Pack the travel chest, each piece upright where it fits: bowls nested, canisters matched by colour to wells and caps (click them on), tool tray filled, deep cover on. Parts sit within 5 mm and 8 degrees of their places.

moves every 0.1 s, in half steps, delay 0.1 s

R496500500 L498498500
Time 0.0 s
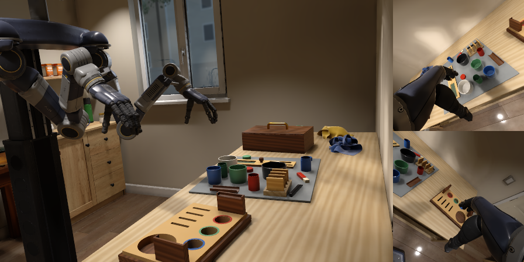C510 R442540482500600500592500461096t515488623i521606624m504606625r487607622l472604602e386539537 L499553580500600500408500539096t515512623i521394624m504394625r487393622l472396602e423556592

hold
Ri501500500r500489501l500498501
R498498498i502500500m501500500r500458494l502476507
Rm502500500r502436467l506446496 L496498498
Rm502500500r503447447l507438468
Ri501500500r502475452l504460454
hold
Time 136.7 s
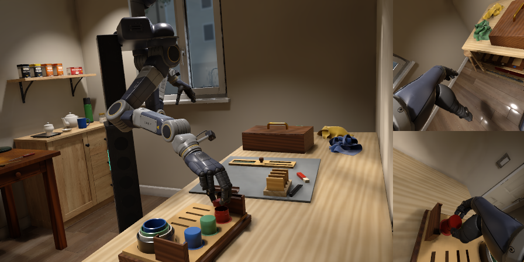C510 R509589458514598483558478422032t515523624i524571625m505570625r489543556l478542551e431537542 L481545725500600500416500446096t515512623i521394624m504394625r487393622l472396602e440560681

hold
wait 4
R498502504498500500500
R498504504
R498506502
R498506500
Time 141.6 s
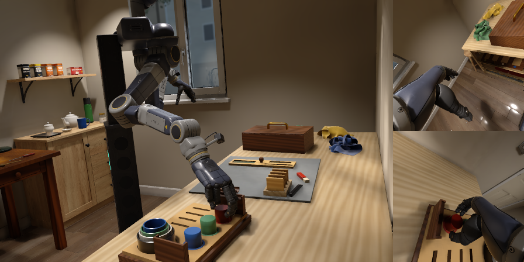C510 R510595456501600499560498420051t515513624i524580625m506580625r490541561l478540556e437531530 L481545725500600500416500446096t515512623i521394624m504394625r487393622l472396602e440560681

R500472502r500500502l500500502
R500470502
R498474500
R498484500
Rl501499501
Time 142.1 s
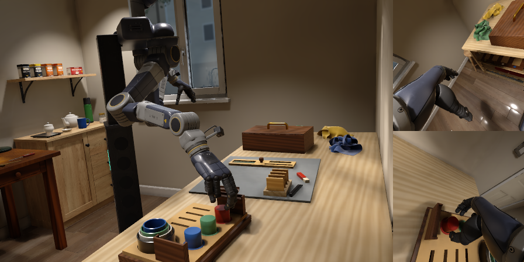C510 R510589456501600498560498420051t515514624i524580625m506580625r490540566l478540558e435530529 L481545725500600500416500446096t515512623i521394624m504394625r487393622l472396602e440560681

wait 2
Rt500499500i499501500
Rt500494501i498507501m499490496
Rt500485501i495516501m499475482
Rt501479499i495522499m499467463
Rt501480498i494516498m500474459
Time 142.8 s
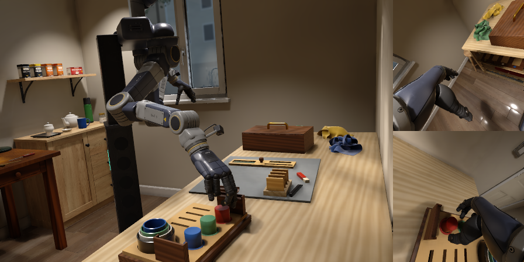C510 R510589456501600498560498420057t515504625i521591627m505562614r490540566l479539559e435529529 L481545725500600500416500446096t515512623i521394624m504394625r487393622l472396602e440560681

Ri495511498m501488469
Rm501497485
Rm501500493
hold
R500492502
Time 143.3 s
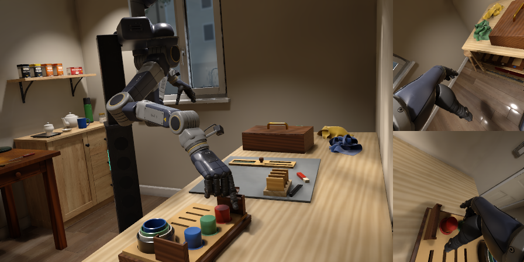C510 R510589456501600498560498420071t515488623i515604624m506543575r490540566l479539559e435529529 L481545725500600500416500446096t515512623i521394624m504394625r487393622l472396602e440560681

R500478504
R507466510500498500500t500507501i500493501e498498500
R523464527500494500500t500511501i500488501e508514508
R540468546500490500500t499514501i500488501e510516508
R555474561502484500500t499512500i500493499e510508500
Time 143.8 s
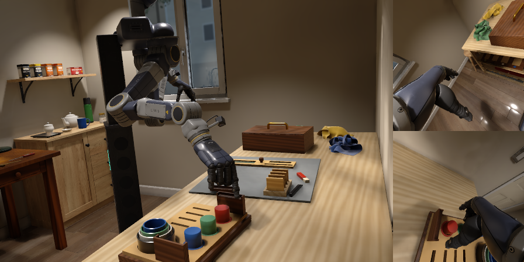C510 R514582460501600499562498422058t516496624i515594627m506544574r490540566l479539559e435530530 L481545725500600500416500446096t515512623i521394624m504394625r487393622l472396602e440560681

R563482569502480502500t500505500i500499499
R566490573500478502500t500504500i500497500
R568494573500478500500t500507500i500494500
R568498573502476500500t500502500i500498500
R568502573502474500500t500507500i500494500m500500499
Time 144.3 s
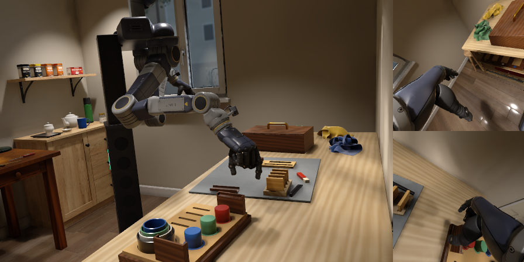C510 R532579479501600499576499435042t515508624i515586626m506544574r490540566l479539559e439532529 L481545725500600500416500446096t515512623i521394624m504394625r487393622l472396602e440560681

R568504573502476500500t500497500i500502500m499500500
R567510571500478500500
R565516571500478500500t500496500m500500501
R557520565500482500500
R546524550500488500500
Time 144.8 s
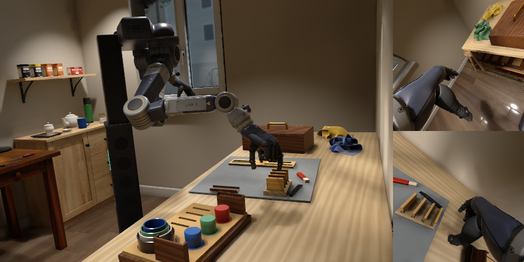C510 R551582499500600500589500454045t515506624i515588626m506544574r490540566l479539559e449534525 L481545725500600500416500446096t515512623i521394624m504394625r487393622l472396602e440560681

R532526536500492500500
R517524521
R506516510500498500500
hold
hold
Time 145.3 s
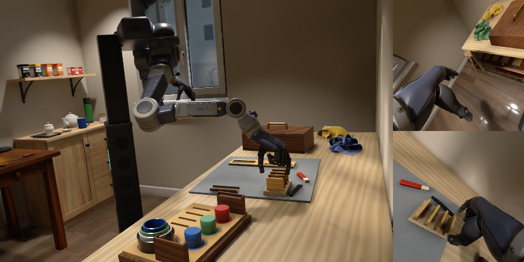C510 R558588506499600500591501459045t515506624i515588626m506544575r490540566l479539559e456536526 L481545725500600500416500446096t515512623i521394624m504394625r487393622l472396602e440560681

hold
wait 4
R496506498500500498500
R496514498
R496520500
R498522500t500503500i500497500
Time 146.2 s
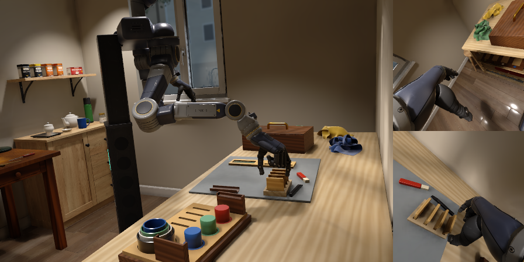C510 R557590505500600500591500459045t515506624i515588626m506544575r490540566l479539559e456537526 L481545725500600500416500446096t515512623i521394624m504394625r487393622l472396602e440560681

R498522500t500506500i500495500m500500499
R498516502t500503500i500498500m500500499
R498508502t500504500i500496500m500500499
Rt500504500i500496500m500500501
R498500502m500500501
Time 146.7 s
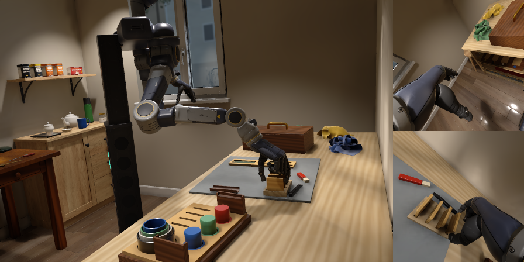C510 R557595505500600500591500459039t515510624i515584626m506544574r490540566l479539559e456538528 L481545725500600500416500446096t515512623i521394624m504394625r487393622l472396602e440560681

R498502502t500503500i500495500
hold
Rt501511499i501487499m500500497r500501498l500500498
R498498500t502521497i502480497r500500497
Rt501523496i502478496m500500497l501500497
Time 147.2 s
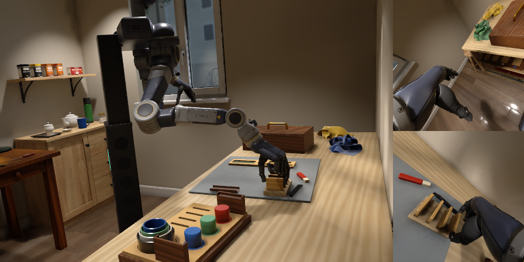C510 R557595505500600500591500459034t515513624i515580626m506544574r490540566l479539559e456538528 L481545725500600500416500446096t515512623i521394624m504394625r487393622l472396602e440560681

R498496500t501525495i502476495m500500497r500500497
R498482500m500500497r500500497l501501498
R496466500i503476495m500500497l501501498
R490452496m500500497r500500497l500500498
R481444489498500500500m500500497l500500498
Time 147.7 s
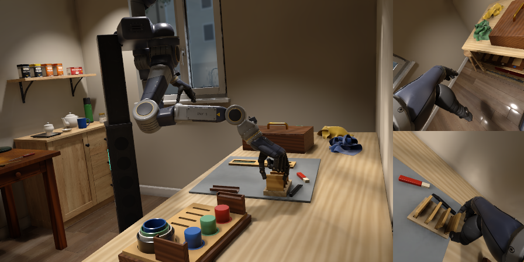C510 R557592505500600500591500459032t515515624i514579625m506544569r490540561l479540555e455537527 L481545725500600500416500446096t515512623i521394624m504394625r487393622l472396602e440560681

R457446474496502500500
R436452461494502502500m500500497r500501497l500501498
R422460452492504502500
R416468450490504502500
R414474448490504504500t503524496m500501498r500501499l500501499e441488523
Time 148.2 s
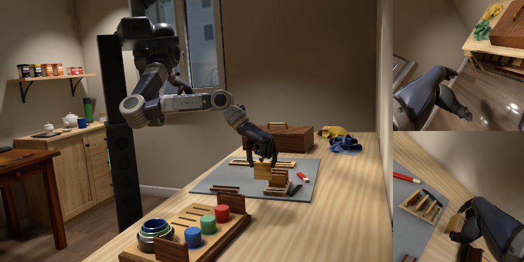C510 R544578497499600495590498457032t514515624i515579626m506544565r490541558l478541552e444532526 L481545725500600500416500446096t515512623i521394624m504394625r487393622l472396602e440560681

R414478448488504503500e452506538
R415482446488506503500e456506540
R415486446488506503500r500501499
R415490446486506503500
R415494446486506505500e470508539
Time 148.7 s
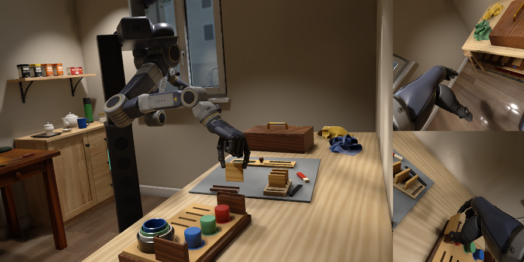C510 R520573481496599484588496453032t516514624i516579626m506545563r490541557l478542551e429531535 L481545725500600500416500446096t515512623i521394624m504394625r487393622l472396602e440559681

R413498446488504505500e478512539
R415502446490504504500
R415508446488506503500
R416516448490504504500
R424530452492502504500
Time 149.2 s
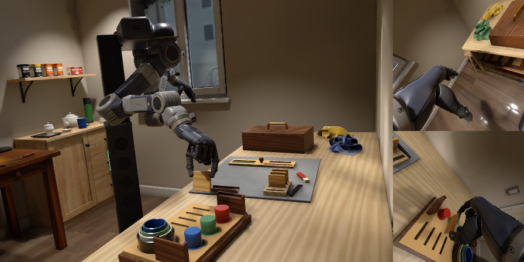C510 R496573465491596472586493449032t516515624i516578626m506545563r490542556l478542551e421530544 L481545725500600500416500446096t515512623i521394624m504394625r487393622l472396602e440560681

R438540461492504502500
R463550476
R484554491
R494544498498500502500
R498528502
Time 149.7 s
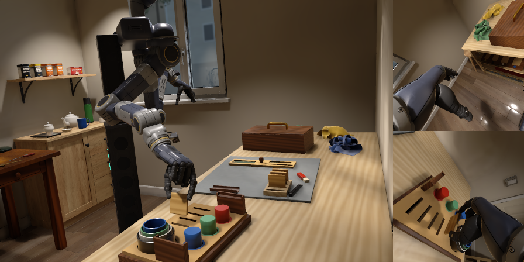C510 R482585456489594468585492448032t516515625i516578625m506545563r490542556l478542551e420531547 L481545725500600500416500446096t515512623i521394624m504394625r487393622l472396602e440560681

R500514502
hold
hold
hold
R502500502498500498500
R502502506494500498500
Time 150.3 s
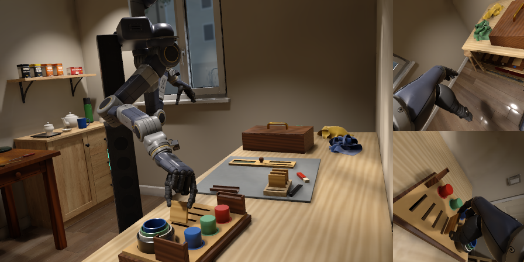C510 R482589456489594467585492448031t516515625i516578625m506545563r490542556l478542551e421532548 L481545725500600500416500446096t515512623i521394624m504394625r487393622l472396602e440560681

R502504508494500498500
R504504508
R502506508
R500506508
R496504504506500498500
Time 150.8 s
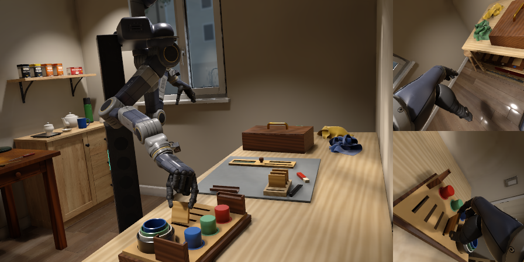C510 R483590458490593464585489448031t516515625i516578625m506545563r490542556l478542551e421534551 L481545725500600500416500446096t515512623i521394624m504394625r487393622l472396602e440560681

R494502496514500495500
R495500488520502493500
R495502486522502493500
R495502486522500495500
R495502488520500495500
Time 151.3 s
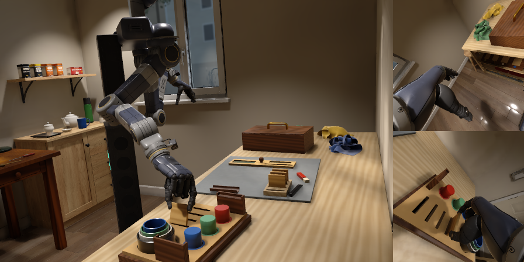C510 R482591457494597477584492446031t515516625i516578625m506545563r490542556l478542551e421531545 L481545725500600500416500446096t515512623i521394624m504394625r487393622l472396602e440560681

R495502488520502493500
R493504488520502491500
R494506490518500491500
R498512494
R500500502498500502500
